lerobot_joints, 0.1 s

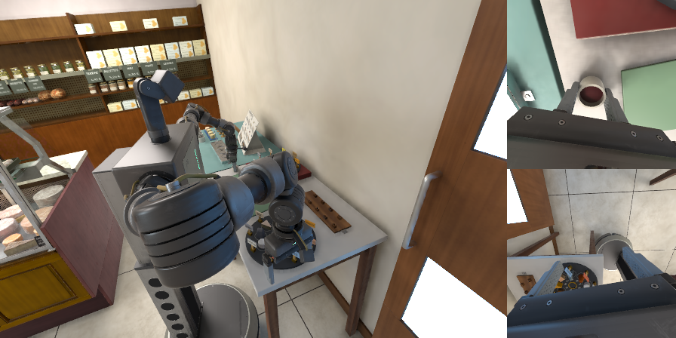R joints 137 51 -130 129 -72 21 -138, 410 -359 1142, 0 0 -100, -88 -47 0, 110. L joints 77 98 -111 100 -57 -4 -92, 237 656 885, 0 0 -100, -3 -100 0, 44. Torso joints 819. Base. Camera 338 -749 1667, 2 87 -50, 99 -7 -9
{"right_j1.pos": 137.1, "right_j2.pos": 51.3, "right_j3.pos": -130.1, "right_j4.pos": 128.7, "right_j5.pos": -72.0, "right_j6.pos": 20.8, "right_j7.pos": -137.7, "right_grip.pos": 100, "left_j1.pos": 77.2, "left_j2.pos": 98.3, "left_j3.pos": -110.8, "left_j4.pos": 99.9, "left_j5.pos": -56.6, "left_j6.pos": -3.7, "left_j7.pos": -91.6, "left_grip.pos": 40, "t1.pos": 819.3, "forward.pos": 0.0, "left.pos": 0.0, "turn_left.pos": 0.0}

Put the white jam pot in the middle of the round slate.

{"right_j1.pos": 137.1, "right_j2.pos": 51.3, "right_j3.pos": -130.1, "right_j4.pos": 128.7, "right_j5.pos": -72.0, "right_j6.pos": 20.8, "right_j7.pos": -137.7, "right_grip.pos": 100, "left_j1.pos": 77.4, "left_j2.pos": 98.6, "left_j3.pos": -110.1, "left_j4.pos": 100.3, "left_j5.pos": -57.5, "left_j6.pos": -3.7, "left_j7.pos": -91.6, "left_grip.pos": 35, "t1.pos": 819.4, "forward.pos": 0.0, "left.pos": 0.0, "turn_left.pos": 0.0}
